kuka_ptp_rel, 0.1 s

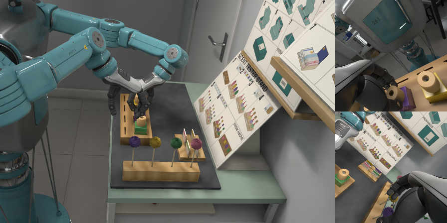R joints 143 70 -113 138 78 -78 71, 421 -259 213, 1 0 -100, 100 -3 1, 50, tips 15 14 125, 23 79 125, 7 79 126. L joints 95 -11 -85 32 117 -107 -113, 483 -37 96, 0 0 -100, 95 32 0, 24, tips 14 -27 124, 24 -65 125, 6 -67 125. Torso joints 270. Base. Camera 376 -1062 715, 17 84 -52, 98 -12 13

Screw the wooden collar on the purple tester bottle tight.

R: PTP_REL {A1 0.25, A2 -0.03, A3 0.17, A4 -0.07, A5 0.32, A6 -0.16, A7 -0.10}
L: PTP_REL {A1 0.58, A2 3.77, A3 -1.58, A4 6.09, A5 3.36, A6 4.85, A7 6.64}
L: SET_thumb({thumb_x 0.0, thumb_y 3.2, thumb_z 0.0})
L: SET_index({index_x 0.1, index_y -1.9, index_z 0.0})
L: SET_middle({middle_x 0.0, middle_y -2.0, middle_z -0.1})
SET_torso({t1 -1.5})
